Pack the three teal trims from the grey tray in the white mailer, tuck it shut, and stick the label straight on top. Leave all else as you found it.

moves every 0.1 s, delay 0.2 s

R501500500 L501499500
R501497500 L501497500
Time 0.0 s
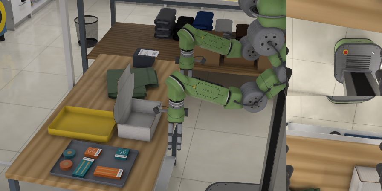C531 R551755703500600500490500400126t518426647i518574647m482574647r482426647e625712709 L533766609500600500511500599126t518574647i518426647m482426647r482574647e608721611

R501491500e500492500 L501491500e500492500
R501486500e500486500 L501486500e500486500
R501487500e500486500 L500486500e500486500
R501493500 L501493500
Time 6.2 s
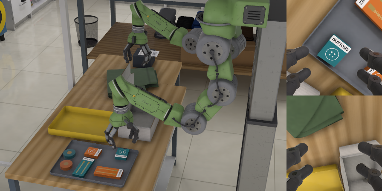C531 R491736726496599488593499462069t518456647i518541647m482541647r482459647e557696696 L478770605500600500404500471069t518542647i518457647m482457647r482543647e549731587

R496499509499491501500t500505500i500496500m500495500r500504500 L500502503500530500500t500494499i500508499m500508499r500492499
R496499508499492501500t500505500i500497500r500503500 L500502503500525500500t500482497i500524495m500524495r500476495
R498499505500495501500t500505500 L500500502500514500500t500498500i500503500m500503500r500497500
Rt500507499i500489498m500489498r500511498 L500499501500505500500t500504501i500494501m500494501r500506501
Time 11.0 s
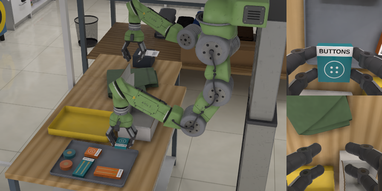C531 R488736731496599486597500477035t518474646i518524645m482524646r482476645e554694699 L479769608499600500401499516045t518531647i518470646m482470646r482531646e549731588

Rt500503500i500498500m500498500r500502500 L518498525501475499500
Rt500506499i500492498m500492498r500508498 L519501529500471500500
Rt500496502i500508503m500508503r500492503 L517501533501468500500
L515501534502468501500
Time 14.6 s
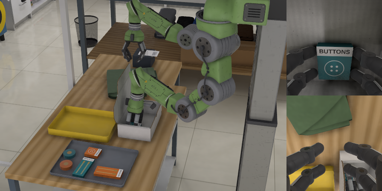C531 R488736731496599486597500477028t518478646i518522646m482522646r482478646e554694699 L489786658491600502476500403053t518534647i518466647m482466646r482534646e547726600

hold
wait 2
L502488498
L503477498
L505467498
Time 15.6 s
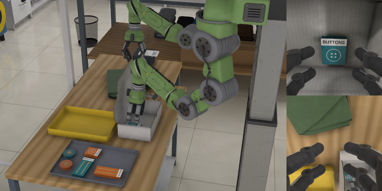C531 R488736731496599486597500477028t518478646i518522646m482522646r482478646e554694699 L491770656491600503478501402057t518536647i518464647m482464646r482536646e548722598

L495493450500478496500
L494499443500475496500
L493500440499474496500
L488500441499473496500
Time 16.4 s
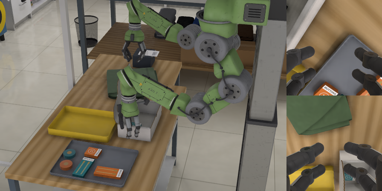C531 R489736730496599486597500477028t518478646i518522646m482522646r482478646e554694699 L482766614500600501547501411057t518536647i518464647m482464646r482536646e553719587

L453507469499475500500
L452506470499475501500
L453506470499475501500
R502499499 L454506470499475501500
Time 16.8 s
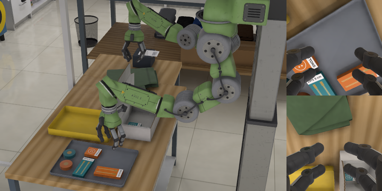C531 R488736731496599486597500477028t518478646i518522646m482522646r482478646e554694699 L462769600501600501576500435057t518536647i518464647m482464646r482536646e537717588

L455505471500476501500
L463503477500481502500
L474502484499487502500
L487501492499493501500
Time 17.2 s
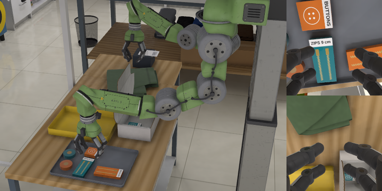C531 R488736730496599486597500477028t518478646i518522646m482522646r482478646e554694699 L444772588501600501593499463057t518536647i518464647m482464646r482536646e521712585

L496500497
hold
hold
L499508500
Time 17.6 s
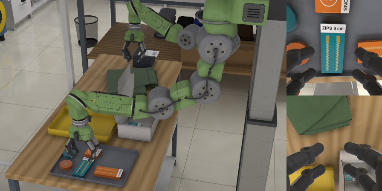C531 R488736730496599486597500477028t518478646i518522646m482522646r482478646e554694699 L441772586501600500595500469057t518536647i518464647m482464646r482536646e518711584

L498518499500501501500
L498522499
L499521499
L500517500
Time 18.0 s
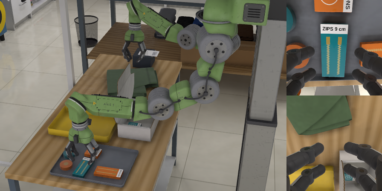C531 R488736730496599486597500477028t518478646i518522646m482522646r482478646e554694699 L440778586500600500595500469057t518536647i518464647m482464646r482536646e517713584

L501515500
L501512500
L501509500
L501505500
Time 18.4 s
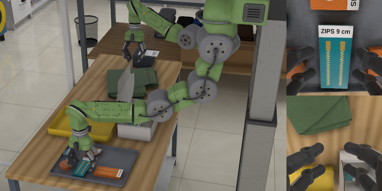C531 R488736730496599486597500477028t518478646i518522646m482522646r482478646e554694699 L439785586500600500595500469057t518536647i518464647m482464646r482536646e516714584

hold
hold
Lt500497500i500503500m500503500r500497500
Lt500492500i500508500m500508500r500492500
Lt500488500i500512500m500512500r500488500
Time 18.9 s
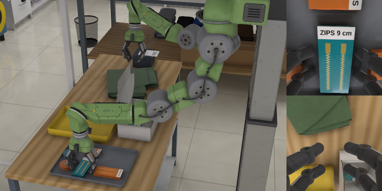C531 R488736730496599486597500477028t518478646i518522646m482522646r482478646e554694699 L439787586500600500595500468056t518536647i518464647m482464646r482537646e516714585

Lt500493500i500511500m500511500r500488500
Lt500499500i500502500m500501500r500499500
Lt500495498i500507498m500506498r500495499
Lt500491497i500512496m500511496r500490497
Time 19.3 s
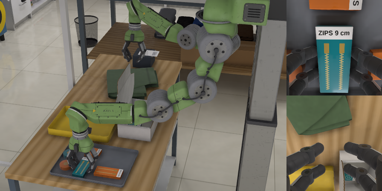C531 R488736730496599486597500477028t518478646i518522646m482522646r482478646e554694699 L439786586499600500595501468045t518530647i518469647m482470647r482531647e516714585

Lt500489497i500515496m500514496r500487497
Li500514497
Li500513497m500512497
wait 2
L501491500
L501480500
L501469500
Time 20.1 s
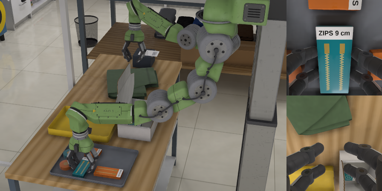C531 R488736730496599486597500477028t518478646i518522646m482522646r482478646e554694699 L439786586500600500595500469043t518529647i518470646m482471646r482530646e517714585

L503463501
L510460505500504500500e507497502
L520462512500509500500
L534476520499514500500
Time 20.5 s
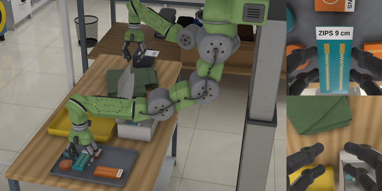C531 R488736730496599486597500477028t518478646i518522646m482522646r482478646e554694699 L440773587499600500595501468043t518529647i518470646m482471646r482530646e519712585

L546490528499519499500
L553499532500523499500
L555500533500524499500
L555501534500524499500
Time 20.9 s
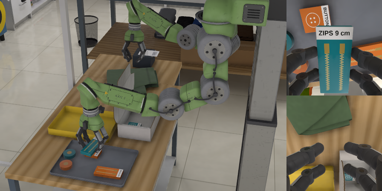C531 R488736730496599486597500477028t518478646i518522646m482522646r482478646e554694699 L455765596498600499585501447043t518529647i518470646m482471646r482530646e535715588

L554502535500524498500
L551502538500524498500
L545501543500524499500
L534501549501524499500
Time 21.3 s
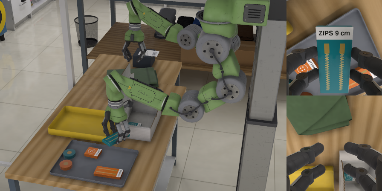C531 R489736730496599486597500477028t518478646i518522646m482522646r482478646e554694699 L478765611498600499562500421043t518529647i518470646m482471646r482530646e552717587

L524502555501524499500
L517501557500523499500
L514501558500523499500
L513501559501522499500e483500526
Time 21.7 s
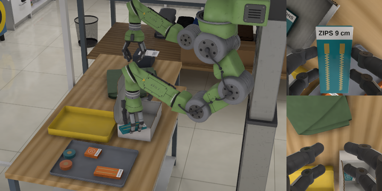C531 R489736730496599486597500477028t518478646i518522646m482522646r482478646e554694699 L490765632498600499531500405043t518529647i518470646m482471646r482530646e553717590

Re499500500 L514500559501522499500e483501529
L514500558501522499500
L513499556501521500500
L510500545501517500500
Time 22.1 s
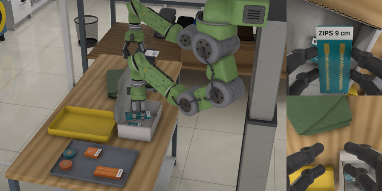C531 R488736731496599486597500477028t518478646i518522646m482522646r482478646e554694699 L496766657499600499499499400043t518529647i518470646m482471646r482530646e546717602

L508500532501513500500
L505500517501507500500
hold
hold
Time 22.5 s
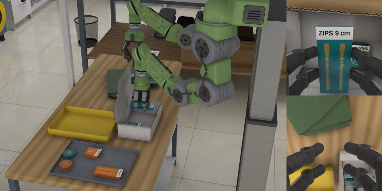C531 R488736731496599486597500477028t518478646i518522646m482522646r482478646e554694699 L499766674499600499477499403043t518529647i518470646m482471646r482530646e543715612

hold
hold
hold
L500508500
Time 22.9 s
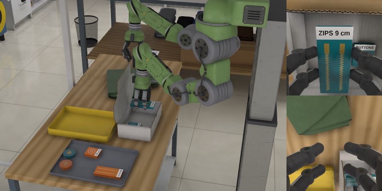C531 R489736730496599486597500477028t518478646i518522646m482522646r482478646e554694699 L499766675499600500476499403043t518529647i518470646m482471646r482530646e543715612

L500517499501500499500
L500523498
L500525498
L501525498
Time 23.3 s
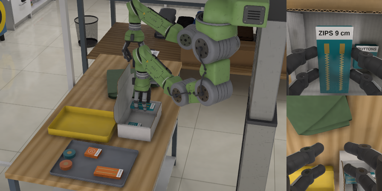C531 R489736731496599486597500477028t518478646i518522646m482522646r482478646e554694699 L499771675500600500476500403043t518529647i518470646m482471646r482530646e543717611

L501524499
L501520499
L501517499
L501512499
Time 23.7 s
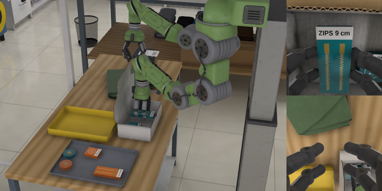C531 R488736731496599486597500477028t518478646i518522646m482522646r482478646e554694699 L499782675500600500476500403043t518529647i518470646m482471646r482530646e543720611

L501508499t500493498i500510498m500509498r500491498
L500504499t500498500i500503500m500503500r500497500
Lt500501500i500499500m500499500r500501500
Lt500501500i500499500m500499500r500501500
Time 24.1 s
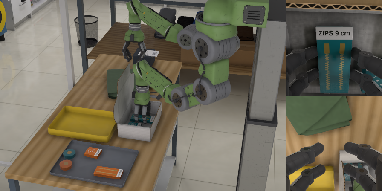C531 R488736731496599486597500477028t518478646i518522646m482522646r482478646e554694699 L499787675500600500476500403043t518529647i518470646m482471646r482530646e543721611

Lt500502500i500498500m500499500r500502500
Lt500502500i500498500m500498500r500502500
Lt500504500i500496500m500496500r500504500
Li500495500m500495500r500505500
Lt500502500i500495500
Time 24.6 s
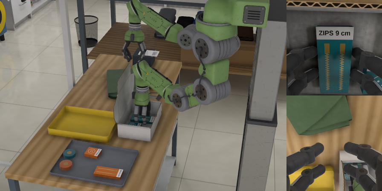C531 R488736731496599486597500477028t518478646i518522646m482522646r482478646e554694699 L499787675500600500476500403050t518533647i518468646m482468646r482533646e543721611

L501500499r500504500
hold
Li500498500
hold
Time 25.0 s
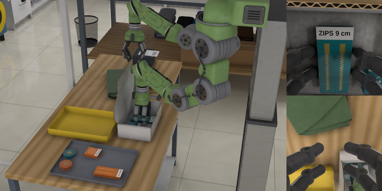C531 R488736731496599486597500477028t518478646i518522646m482522646r482478646e554694699 L499787675500600500476500403056t518535647i518464646m482465646r482537646e543721611

Li500499500m500499499
Li500501500
L501498499i500502500r500500501
L501489499m500501500
L500477499m500501501r500498500
L500467499
L500462497m500500501
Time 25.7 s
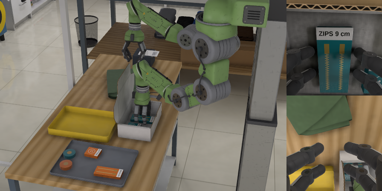C531 R488736731496599486597500477028t518478646i518522646m482522646r482478646e554694699 L499784675500600500476500403055t518535647i518464646m482465646r482538647e543720611

L498462489
L494467477t500498500i500502500m500502500r500497500
L489480461t500497500i500504500m500504500r500496500
L485493447t500493499i500509499m500509499r500491499
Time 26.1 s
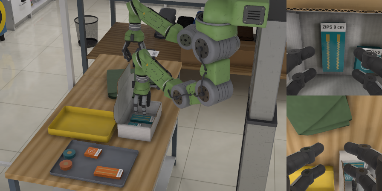C531 R489736731496599486597500477028t518478646i518522646m482522646r482478646e554694699 L498769672500600501476501403055t518535647i518464646m482465647r482536646e544716608

L484500440t500498500i500501500m500502500r500499500
L484500440t500501500m500499500
L484500440
L484500440m500498500e508506481
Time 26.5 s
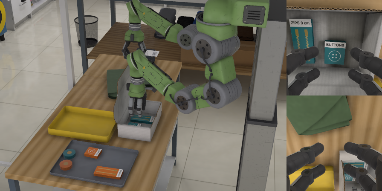C531 R488736730496599486597500477028t518478646i518522646m482522646r482478646e554694699 L492765650500600501476501403045t518530646i518469646m482470646r482531646e548718596

Re499500500 L483500441t500501500e506507485
L481500442
L473501448499500500500
L464503457
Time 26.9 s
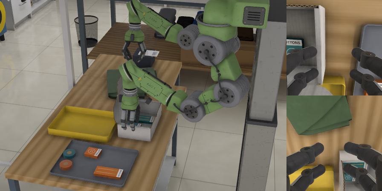C531 R489736731496599486597500477028t518478646i518522646m482522646r482478646e554694699 L485765626500600501476501403049t518532647i518467646m482468646r482533646e551720589

L454505472
L447506486
L444506495
L444505497
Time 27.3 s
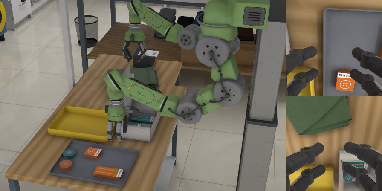C531 R489736730496599486597501477028t518478646i518522646m482522646r482478646e554694699 L468767610501600501476501403050t518533647i518467646m482468646r482533646e538719590

L444504497
L444504498
L444505498
L447505498
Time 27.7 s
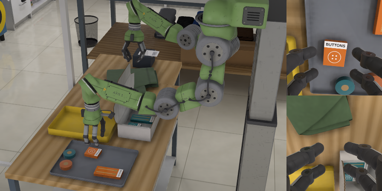C531 R488736731496599486597501477028t518478646i518522646m482522646r482478646e554694699 L444769609502600500476501403050t518533647i518467646m482468646r482533646e516714593

L457503499
L469502499
L484500499
hold
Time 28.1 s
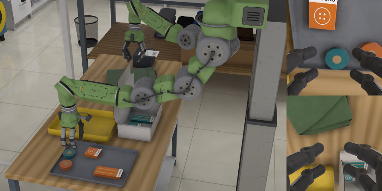C531 R488736730496599486597500477028t518478646i518522646m482522646r482478646e554694699 L424772608502600500476501403050t518533647i518467646m482468646r482533646e498703595

hold
hold
L502509499e499494501
L502519499
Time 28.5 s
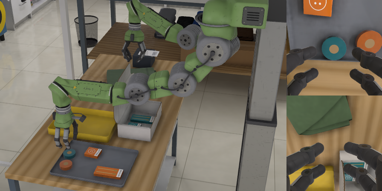C531 R489736730496599486597500477028t518478646i518522646m482522646r482478646e554694699 L422772608501600500476501403050t518533647i518467646m482468646r482533646e497702595

L502522499500500501500
L502521499
L502517500
L502514500
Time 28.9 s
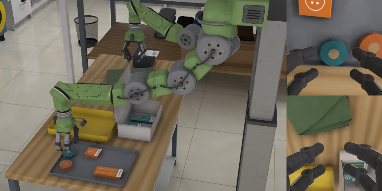C531 R488736730496599486597500477028t518478646i518522646m482522646r482478646e554694699 L422779608500600500476500403050t518533647i518467646m482468646r482533646e497702595

L501511499
L501509499
hold
L501501500
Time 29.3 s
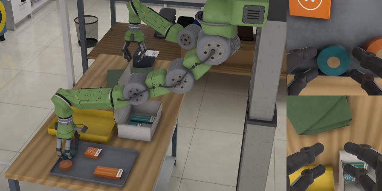C531 R488736730496599486597500477028t518478646i518522646m482522646r482478646e554694699 L422786608500600500476500403050t518533647i518467646m482468646r482533646e496702595

hold
Lt500497500i500502500m500502500r500498500
Lt500492500i500508500m500508500r500492500
Lt500488500i500512500m500512500r500488500
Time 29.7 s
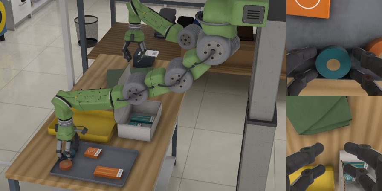C531 R488736730496599486597500477028t518478646i518522646m482522646r482478646e554694699 L422787608500600500476500403049t518532647i518467646m482468646r482533646e495702595

Lt500496500i500505500m500504500r500495500
L502499499t500497499i500504499m500505499r500497499
Lt500493497i500510497m500510497r500492497
Lt500491497i500512496m500513496r500489496
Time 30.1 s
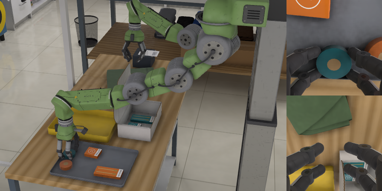C531 R488736730496599486597500477028t518478646i518522646m482522646r482478646e554694699 L422786608500600500476500403038t518526647i518473647m482473647r482526647e495702595

hold
Lt500495498i500507498m500507498r500495499
hold
hold
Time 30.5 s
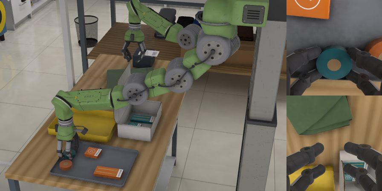C531 R488736730496599486597500477028t518478646i518522646m482522646r482478646e554694699 L422787608500600500476500403036t519526646i518474646m482475646r482525646e496702595

L502489500
L502478500
L501468500r500493498
L503463500t500493499i500509498m500509498r500492498
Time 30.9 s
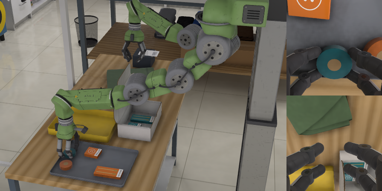C531 R488736730496599486597500477028t518478646i518522646m482522646r482478646e554694699 L422782608500600500476500403037t519526646i518474646m482475646r482526646e497703595

L514460500t500492498i500510497m500510497r500490497
L528463500t499491498i500511497m500511497e527511498
L546477501e539523497
L559492502
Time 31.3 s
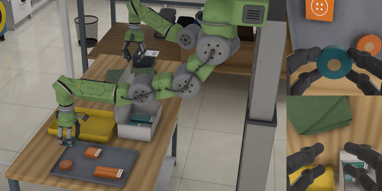C531 R488736730496599486597500477028t518478646i518522646m482522646r482478646e554693699 L427767608499600500476500403036t519526646i518474646m482475646r482525646e505705594

L567501502
L567502502
L566502502
L565502503
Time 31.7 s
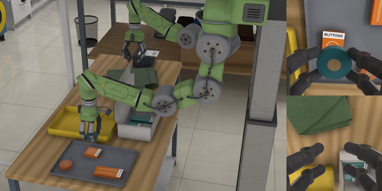C531 R489736730496599486597500477028t518478646i518522646m482522646r482478646e554693699 L453765609498600500476500403036t518526646i518474646m482475646r482525646e529716591

L563502511
L559502522
L549502535
L538502545
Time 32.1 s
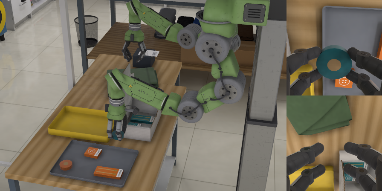C531 R489736730496599486597500477028t518478646i518522646m482522646r482478646e554693699 L479765614498600500476500403036t518526646i518474646m482475646r482525646e551718588

L532502551
L530502553
L529502554
L528501552
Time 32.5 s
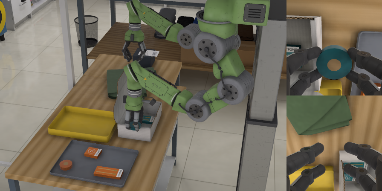C531 R488736731496599486597500477028t518478646i518522646m482522646r482478646e554693699 L494766635499600499476499403036t518526646i518474646m482475646r482525646e555717589

L524501542
L517501531
L509501516
L504500505t500493498i500509498m500509498r500493499
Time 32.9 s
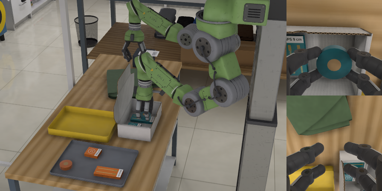C531 R489736731496599486597500477028t518478646i518522646m482522646r482478646e554693699 L503766653499600499476499403036t518526646i518474646m482475646r482525646e553715595

Lt500494498i500508498m500507498r500494499
Li500507498m500506498r500495499
hold
Lt500494499
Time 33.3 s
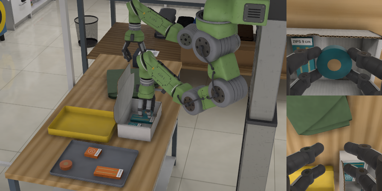C531 R488736731496599486597500477028t518478646i518522646m482522646r482478646e554693699 L504766654500600500476500403036t519526646i518474646m482475646r482526646e552715595

L500504499
L499512499
L499519499500501500500e499510501
L499523499
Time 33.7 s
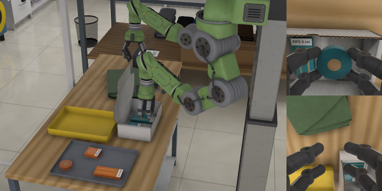C531 R489736731496599486597500477028t518478646i518522646m482522646r482478646e554693699 L504769654500600500476500403037t519526646i518474646m482475646r482526646e552716595

L500525499
L500524499500500500500
L501523499t500493498i500509498m500509498r500492498
L501518499t500492498i500510498m500510498r500491498
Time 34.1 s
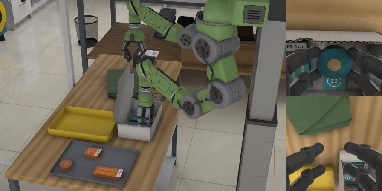C531 R488736731496599486597500477028t518478646i518522646m482522646r482478646e554694699 L503779654500600500475500403037t519526646i518474646m482475646r482526646e552720595

L501513499t499491497i500511497m500511497r500490497
L501510499t499494499i500507499m500506499r500495499
L500507499t500497499i500503499m500503499r500497499
Lt501500500i500501500m500501500r500500501
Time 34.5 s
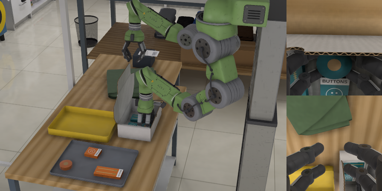C531 R488736731496599486597500477028t518478646i518522646m482522646r482478646e554694699 L503786654500600500475500403036t518526646i518474646m482475646r482525646e552722595

L501500499t500501500i500499500m500499500r500501500
Lt500502500i500499500m500499500r500502500
Lt500502500i500498500m500498500r500502500
Lt500503500i500497500m500497500r500503500
